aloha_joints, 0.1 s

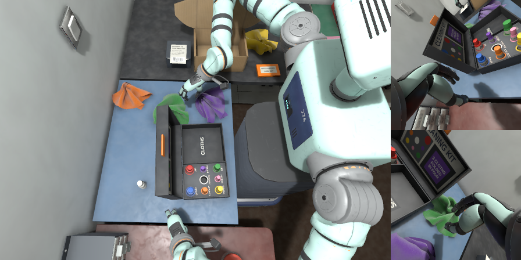R joints 74 75 -82 142 61 -79 105, 386 -169 152, 0 0 -100, 97 26 0, 27, tips 13 20 104, 18 60 105, 4 60 105. L joints 18 58 -6 112 106 -88 -3, 430 289 130, 1 0 -100, -53 85 0, 40, tips 13 -13 105, 18 -66 106, 3 -66 105. Torso joints 266. Base. Camera 389 275 870, -2 -39 -92, -100 1 2
[0.319, 1.014, -0.111, 1.962, 1.858, -1.542, -0.051, 0.50, 0.013, -0.013, 0.105, 0.018, -0.066, 0.106, 0.003, -0.066, 0.105, 1.288, 1.309, -1.424, 2.484, 1.057, -1.372, 1.835, 0.34, 0.013, 0.020, 0.104, 0.018, 0.060, 0.105, 0.004, 0.060, 0.105, 0.266, 0.000, 0.000, 0.000]

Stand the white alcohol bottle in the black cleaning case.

[0.418, 0.988, -0.163, 1.829, 1.946, -1.601, -0.188, 0.51, 0.013, -0.013, 0.105, 0.018, -0.065, 0.106, 0.003, -0.066, 0.105, 1.288, 1.309, -1.424, 2.483, 1.057, -1.372, 1.835, 0.34, 0.013, 0.020, 0.104, 0.018, 0.060, 0.105, 0.004, 0.060, 0.105, 0.266, 0.000, 0.000, 0.000]
